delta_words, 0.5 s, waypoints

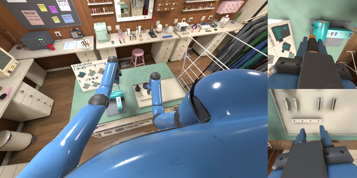R 163 738 457, 0 100 0, 91 0 42, 42. L -149 641 516, 0 100 0, 13 0 -99, 30. Base. Camera 860, 0 83 56, 100 0 0

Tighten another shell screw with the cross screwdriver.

R right 0 tipaway 0 L left 1 down 1 near 3 cw 63 tipright 1 close 30 B500500500
